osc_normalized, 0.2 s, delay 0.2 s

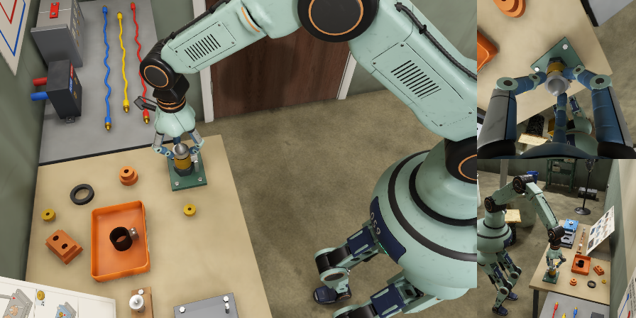R 496 -272 96, 0 0 -100, -92 -39 -1, 38, tips 0 -26 145, 26 4 146, -17 22 145. Base. Camera 483 319 794, -13 -60 -79, -98 22 0

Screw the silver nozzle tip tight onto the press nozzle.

[-0.012, 0.003, 0.197, 0.000, 0.000, 0.000, -0.20, 0.000, -0.102, 0.009, 0.080, 0.077, 0.003, -0.113, 0.027, 0.010, 0.000, 0.000, 0.000]
